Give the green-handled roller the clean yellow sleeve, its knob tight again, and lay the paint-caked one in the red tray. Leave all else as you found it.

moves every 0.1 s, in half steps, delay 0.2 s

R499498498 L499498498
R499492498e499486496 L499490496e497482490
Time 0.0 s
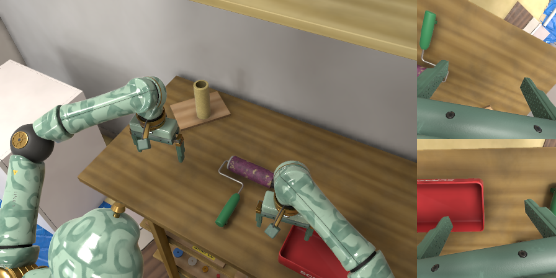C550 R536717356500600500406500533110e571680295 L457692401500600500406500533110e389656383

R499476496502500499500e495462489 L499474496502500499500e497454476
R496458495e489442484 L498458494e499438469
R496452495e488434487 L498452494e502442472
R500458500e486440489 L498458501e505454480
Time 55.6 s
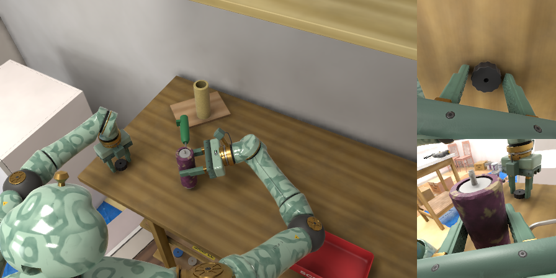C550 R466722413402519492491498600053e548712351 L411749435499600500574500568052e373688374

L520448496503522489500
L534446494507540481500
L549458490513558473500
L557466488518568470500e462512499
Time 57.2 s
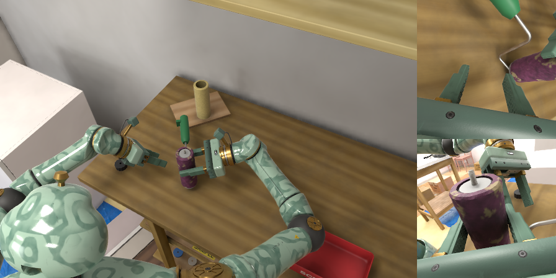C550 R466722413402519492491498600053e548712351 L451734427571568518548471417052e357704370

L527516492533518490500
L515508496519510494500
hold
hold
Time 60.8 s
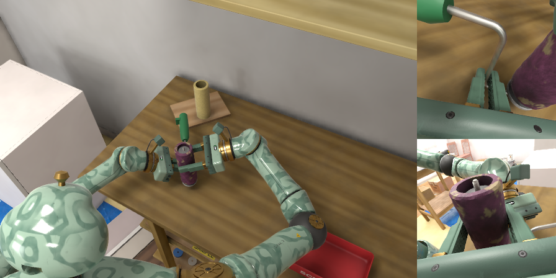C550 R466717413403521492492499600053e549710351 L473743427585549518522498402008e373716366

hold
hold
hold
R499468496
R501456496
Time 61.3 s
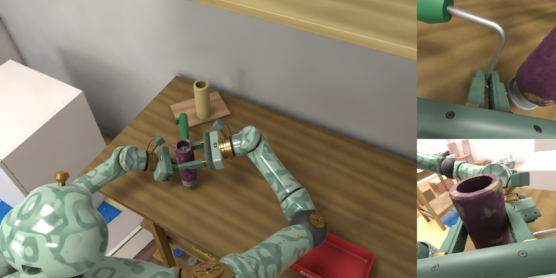C550 R466714413402521492492499600053e549709352 L473743427585549518522498402008e373716366

R501440496
R501424496
R501410496
R501404496
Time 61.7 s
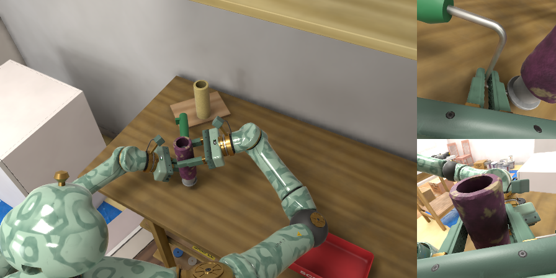C550 R466709413403521492492499600053e549708352 L473743427585549518522498402008e373716366

R501402496
R502402493
R502402493
R502406493
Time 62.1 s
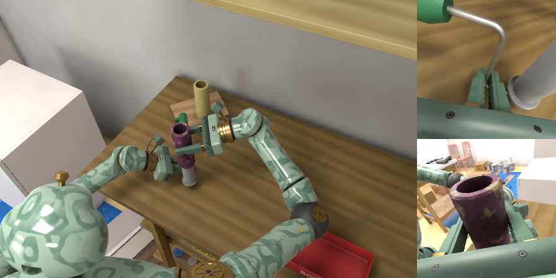C550 R466694413403521492492499600053e549702355 L473743427585549518522498402008e373716366

R509416489498498499500
R522434481496498493500
R545488468490500480500
R568530453486502467500
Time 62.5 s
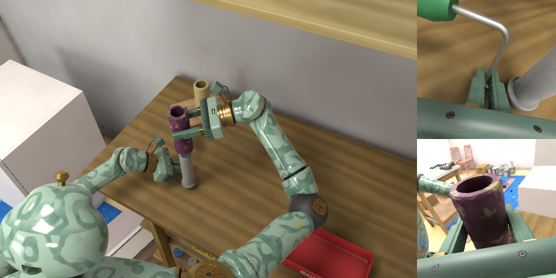C550 R467677412403521491491499600053e548696358 L472745427584550519522500403007e373717366

R583550442482502459500
R590558438481502456500
R594564435482504453500
R594564435484506453500
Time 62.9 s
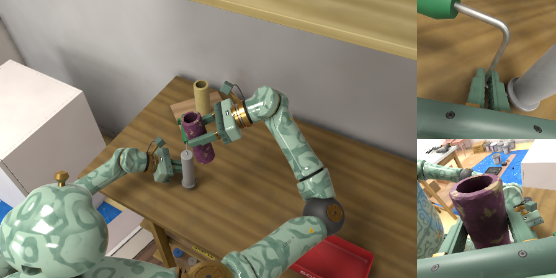C550 R480680403409540490494511599053e556689349 L472745427584550520522500403007e374717366

R596562435484506453500
R596562437484508453500
R596562437486510452500
R598562436488512451500
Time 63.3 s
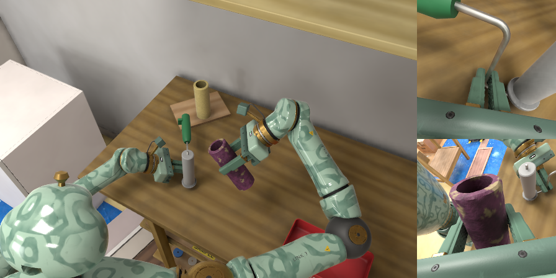C550 R501693389427567487504524597053e564684334 L472745427584550520522501403007e374717366

R598560436488512453500
R598558436490514453500
R599558438492514452500e505484426
R599558438494514452500
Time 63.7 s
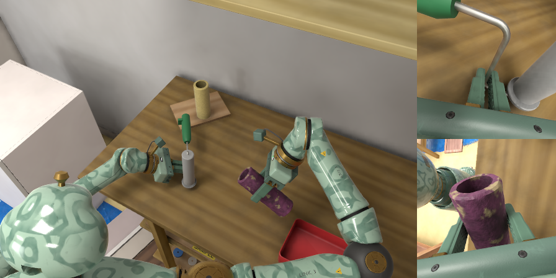C550 R522706375452587485523528593053e568680317 L472745427584550520522501403007e374717366

R599558438497516453500
R599556438497516453500
R593550442499516454500e488478431
R582544447501514460500e487486441
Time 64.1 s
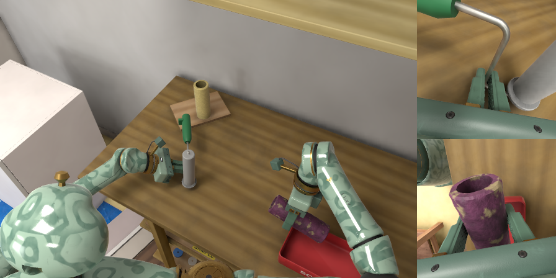C550 R543719362483597485543521588053e568675300 L472745427584550520522500403007e373717366

R562532461502510470500
R537520477501504481500
R518508489
R505502496501500498500
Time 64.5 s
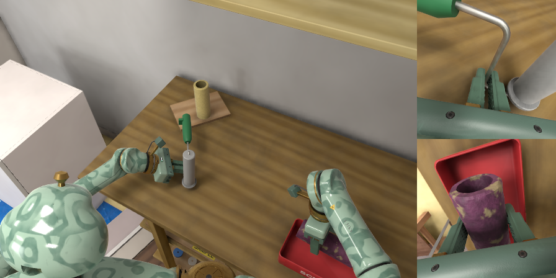C550 R561728350509599486556507583053e566672287 L472745427584550520523501403007e374716366

hold
hold
R499508498
R499522498
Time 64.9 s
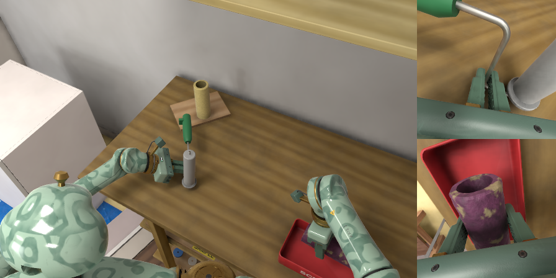C550 R563730349513598486556504583053e565671285 L472745427584550520523501403007e374716366

R500544500500498500500
R500560500
R500564500500498500500e504518513
R499560498e503518512
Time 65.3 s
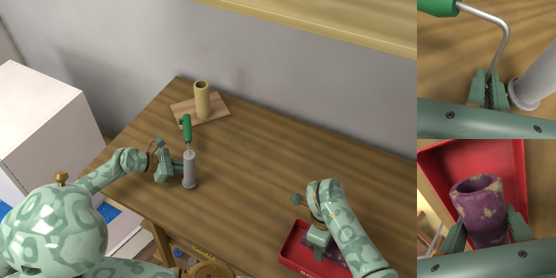C550 R563735349513598486556504583053e565672285 L472745427584550520522501403007e374716366

R499542498500498500500e503512510
R498520499
R500506500
R499506498
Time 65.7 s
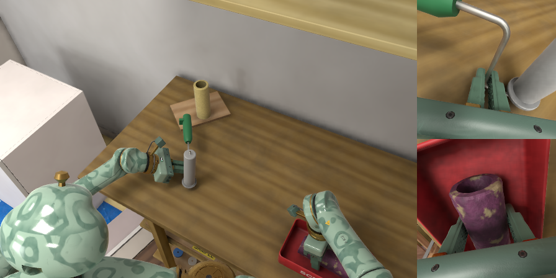C550 R563748349513598486555505583053e566675288 L472745427584550520522500403007e374717366

hold
hold
R500498500
R500498500500500500500
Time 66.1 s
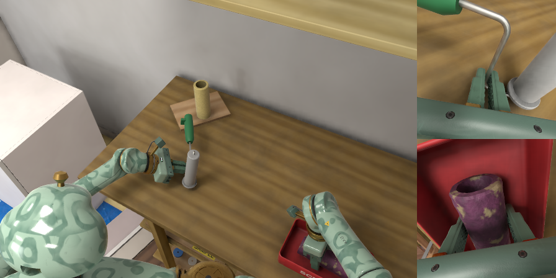C550 R563748349513598486555504584053e566675288 L472745427584550520522501403007e374717366

hold
hold
R499496498
hold
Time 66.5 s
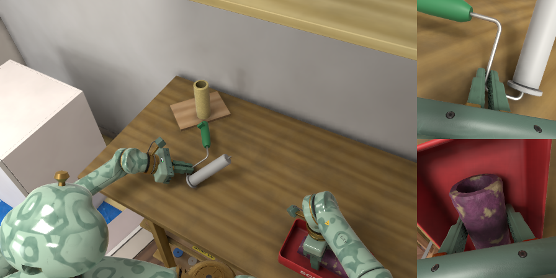C550 R563748349513598486555505584053e566675288 L472746427584551520523501403007e374717366

hold
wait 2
R500502500500500500515
hold
hold
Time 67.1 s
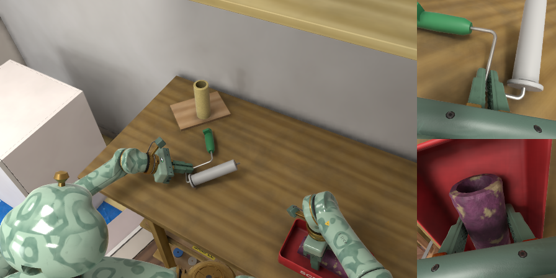C550 R563748349513598486555504584053e566675287 L473746427584550520522501403006e374717366

hold
hold
hold
R500496500
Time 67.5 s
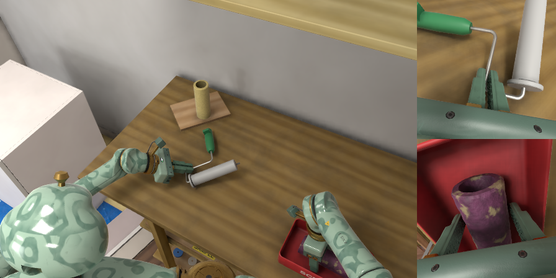C550 R563748349513598486555505584068e566675288 L472746427584550520522501403006e374717366

R499490498
R499472498
R500448500498500501500
R494434508501500502500
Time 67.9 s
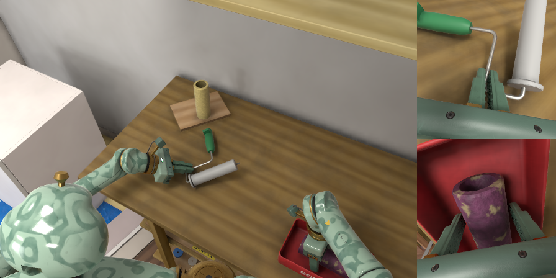C550 R563747349513598486555504584068e566675287 L472746427584550520522501403006e374717366

R486432523506502505500e501498504
R476440545512504507500e506510519
R462454569520506511500e510520535
R450466587525508516500e512526549
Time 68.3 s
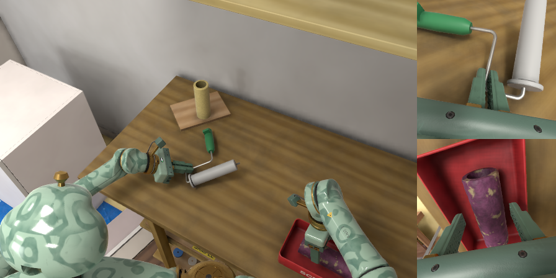C550 R562734351512599488555504583068e566673287 L472746427584550520522501403006e374717366

R443472598529508521500e511528553
R440474603530508523500
R440474607530510523500
R440476607530510523500
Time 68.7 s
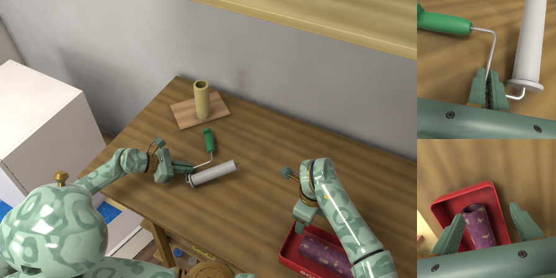C550 R552726369500600505560496580068e568678297 L472746427584551520522501403006e374716366

R439480605530508523500
R439482605530508525500
R440484607530510525500
R440486607530508525500
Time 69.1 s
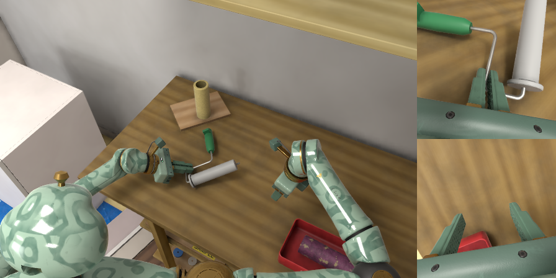C550 R539721393485595526566490574068e569681310 L472746427584550520522501403006e374717366

R439490605531508526500
R441494605529508527500
R441496605529508527500
R441500605529508527500e481512558
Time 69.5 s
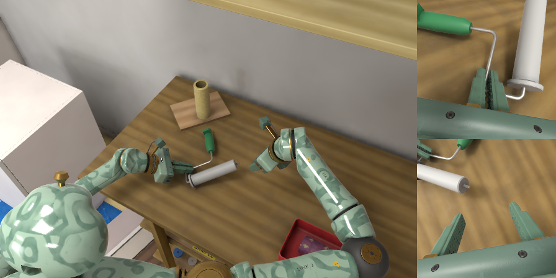C550 R527719413473585544572487569068e567682323 L472746427584550520522501403006e374717366

R441502605529506527500
R441504605529506527500
R442508602527506528500
R442510602527506530500
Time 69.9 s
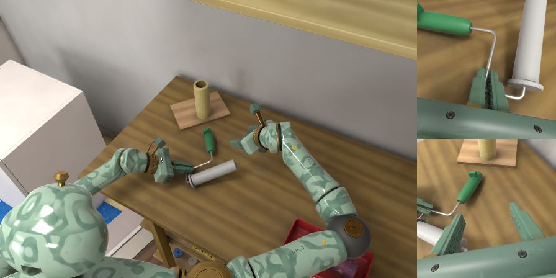C550 R513718439459565564578490561068e562685337 L472746427584550520522501403006e374717366

R444512602527504530500
R448512599527504528500
R452510591524504524500
R463510573520504519500
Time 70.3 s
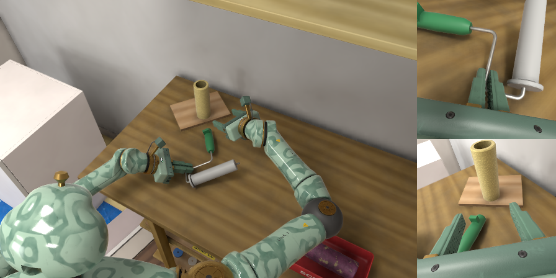C550 R500720462449542575582495558068e553695353 L472746427584550520522501403006e373717366

R477508548515504514500
R489506526509502508500
R496502509503502503500
hold
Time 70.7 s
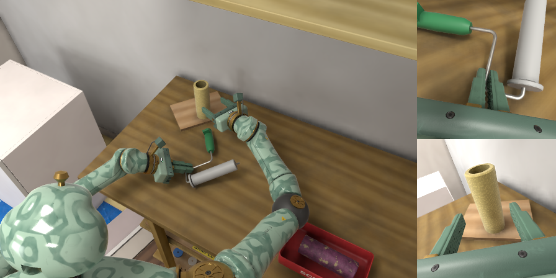C550 R492722477446524580583500556068e538707363 L472746427584550520522501403006e374717366

hold
hold
R510490485500500500494
R522480467499500502500
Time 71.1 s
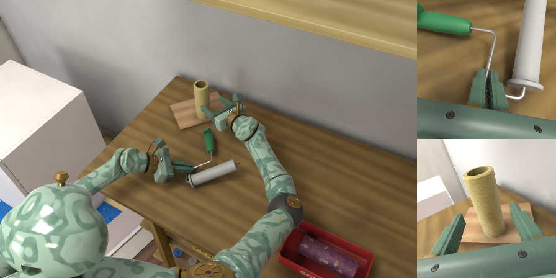C550 R491723479446521581583501555068e537709364 L472746427584550520522501403006e374717366

R538480443487498512500
R547490424469494524500
R551504412454492536500
R550518408442492544500
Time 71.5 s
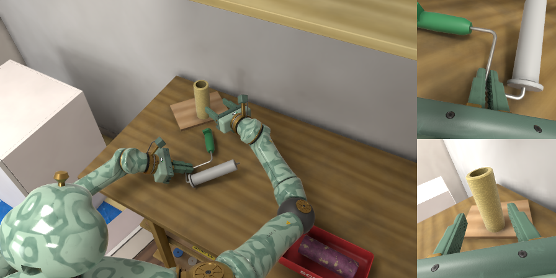C550 R495720472445522580583506555062e544706358 L472746427584550520522501403006e374717366

R547524411436492544500
R544522414433494540500
R536520417432498537500
R527518421428500533500
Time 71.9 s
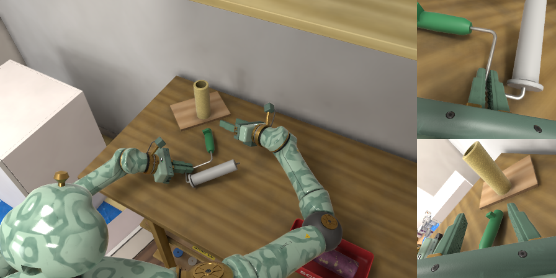C550 R506723453433534566572551547062e556701346 L472746427584551520522501403006e374717366

R518514426427502530500
R513510432427504528500
R504508436426504524500
R497508440424506518500
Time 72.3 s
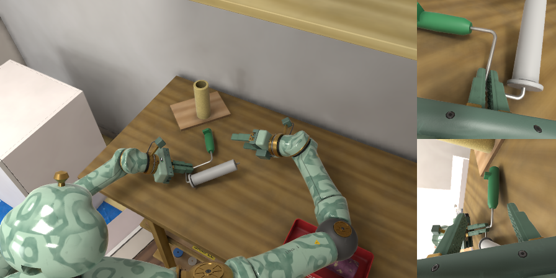C550 R513727436424545547554583509062e561696339 L472746427584551520522501403006e374717366

R494504445429506512500
R494502452436506508500
R496502466454504505500
R496500480471502502500
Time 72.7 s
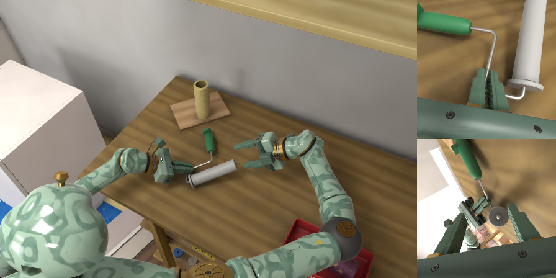C550 R513728423418552524541582460062e562693338 L472746427584550520522501403006e374717366

R497500490486502502500
hold
hold
hold
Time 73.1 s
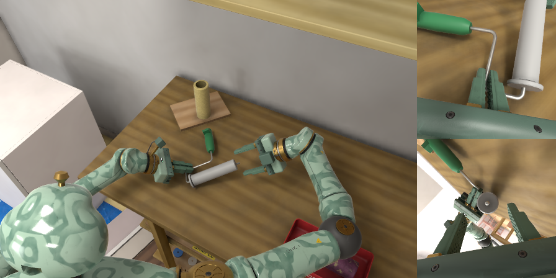C550 R512729418417555514537571440062e561693339 L472746427584550520522501403006e374717366

R490506501
R476514503
R457528504502500499500
R445536506502500501500e492510515
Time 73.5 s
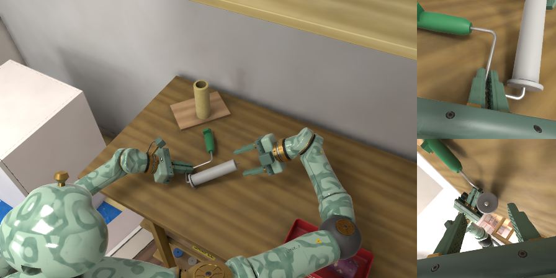C550 R511729418417554514536571439062e561693339 L472746427584550520522501403006e374717366

R450534506
R462524505
R476516503502500499500
R488508501
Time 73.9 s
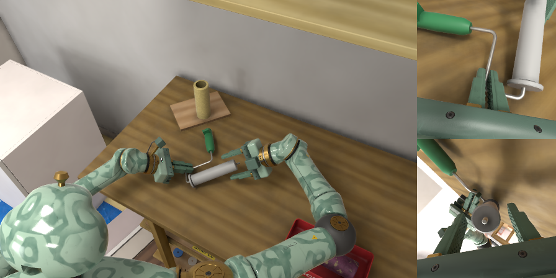C550 R501736420417554514536572440062e559695342 L472746427584550520522501403006e374717366

R494502500
hold
hold
hold
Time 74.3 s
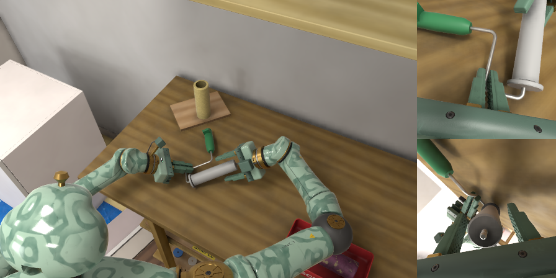C550 R497739420417554514536572441062e559697343 L472746427584550520522501403006e374717366

R500500500500500500460
R500500500500500500460
R499498498500500500460
R499498498500500500490
R499498498500500500490
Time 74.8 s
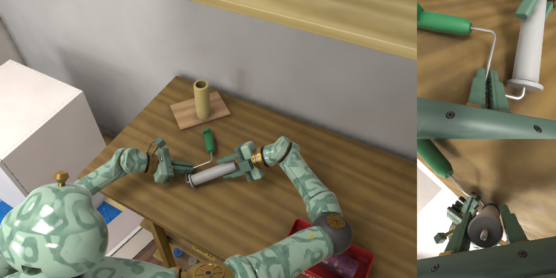C550 R497739420417554514536572441041e558697343 L472746427584550520522501403005e374717366

R499498498500500500490
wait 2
L500498500500500500515
hold
R498492499501500496500 L502494499
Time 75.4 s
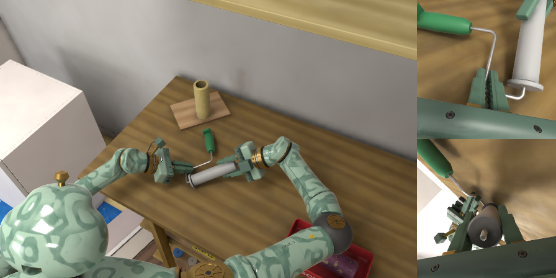C550 R497739420417554514536572441035e559697343 L472746427584550520522501402007e374717366

R496486499502498487500 L499492498
R489474497507498475500 L499492498
R482462495511496466500 L500492500
R477454494511496459500
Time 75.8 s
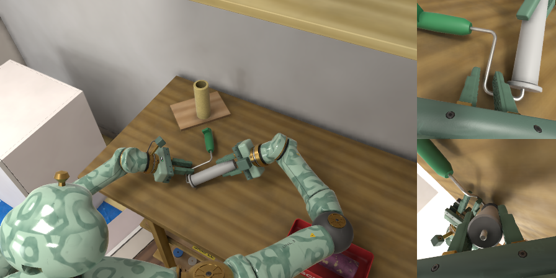C550 R497737420421560514542569441035e559695343 L472745427584550520522501403020e373716366

R474450495512496455500 L499496498
R469454494513496452500
R465460494513494452500
R460466493513494452500
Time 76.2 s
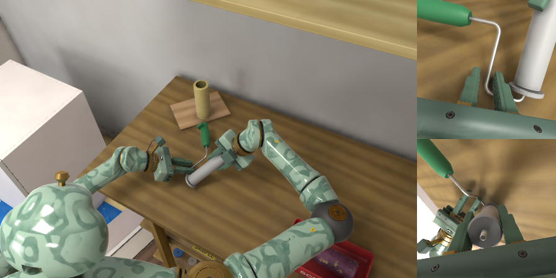C550 R491728419446582518565555447035e558689346 L473744427584550520522501403020e373716367

R458472491513496452500
R455478488511496451500
R453484489511494451500
R454488491512494455500
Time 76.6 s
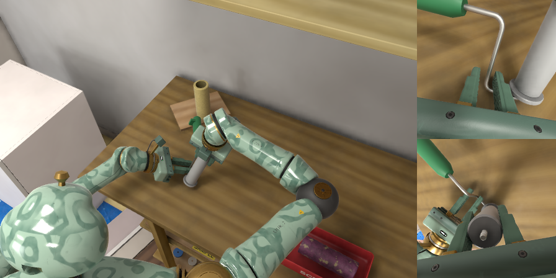C550 R483722418479595525583531453035e551681356 L473744427584550520522501403020e373716367

R457492490509496460500
R470494490506498471500
R481496493505498482500
R491498496
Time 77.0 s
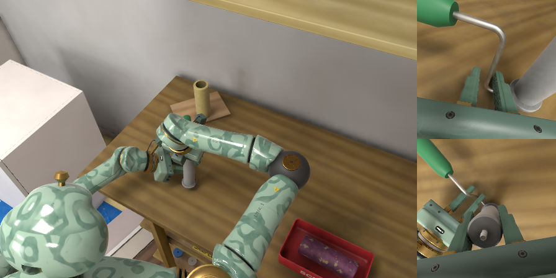C550 R475720416508595531590507456035e536671369 L473744427584550520522501403020e373716367

hold
R499498498
R501498498502500499500
hold
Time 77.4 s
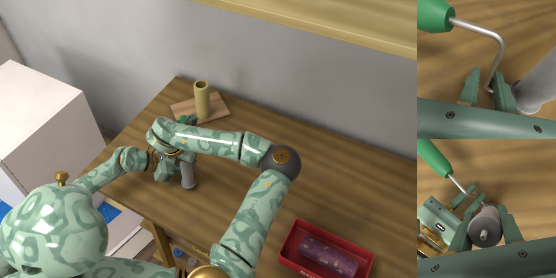C550 R472720416515593532590500457035e531668372 L473744427584550520522501402020e373716367

R499496498
hold
L501498496
R498500499
R499502498
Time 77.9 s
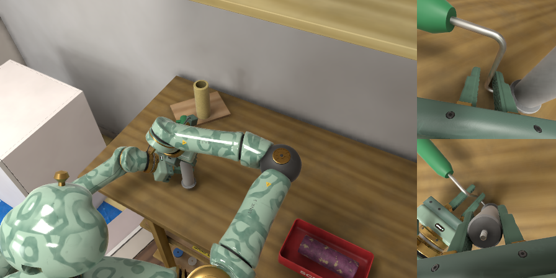C550 R472720416516593533590500457035e531668372 L473744427584550520522501403020e373716367

R499502498
R499496498
hold
hold
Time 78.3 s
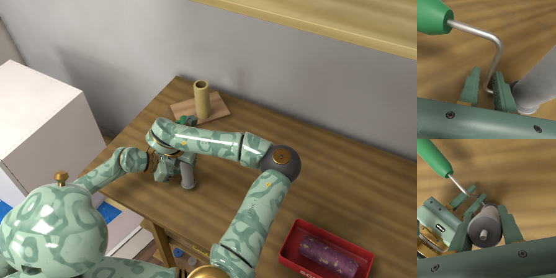C550 R472720416515593533590500457035e531668372 L473744427584550520522501403020e373716367

hold
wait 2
L499498498500500500479
hold
hold
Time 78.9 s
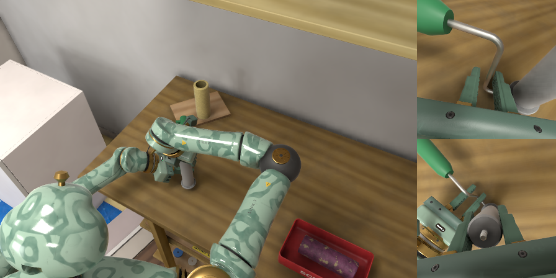C550 R472720416515593533590500457035e531668372 L473744427584550520522501403020e373716367

hold
hold
R502496499499500498500
hold
hold
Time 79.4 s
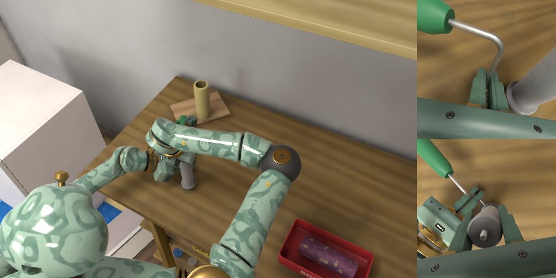C550 R472720416515593533590500457035e531668372 L473744427584550519522500403005e373716367

R499498498498500499528
hold
hold
hold
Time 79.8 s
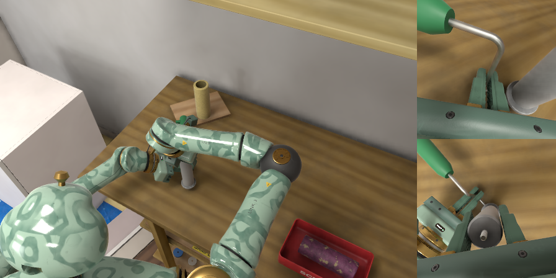C550 R472720416515593533591500458053e531668372 L473744427584550519522500403005e373716367

hold
R499492496
R498482494
R495464489
R494444485
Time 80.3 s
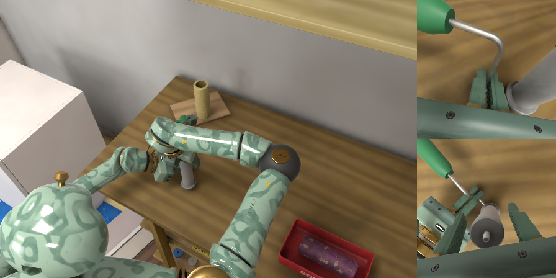C550 R472719416516593532590499457063e531668372 L473744427584550519522500403005e373716367

R493436492503496503500 L499502498
R493440506504490507500
R497454538508478514500 L500504500
R500470571513468523500
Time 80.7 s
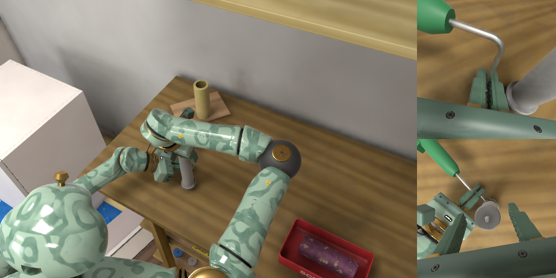C550 R470709414514593533591501459063e530662370 L473744427584550519522500403005e373716367

R502486593519460528500 L502506499
R504492607524456531500
R505492611528454531500
R508492612532456530500
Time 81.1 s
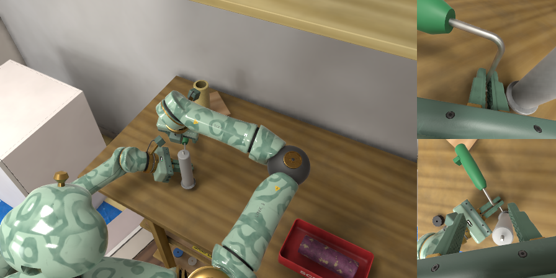C550 R470702427492590542596518481063e536667368 L473744427584550519522500403005e373716367

R512496607537460527500
R517504601540462524500
R525516593547468518500
R532530582553476512500
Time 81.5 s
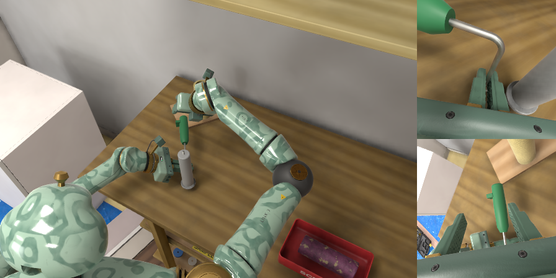C550 R472701451458575552591538519063e538679368 L473744427584550519522500402005e373716367

R541544569557484504500
R547556561562492499500
R549562552560500493500
R547562540555504490500
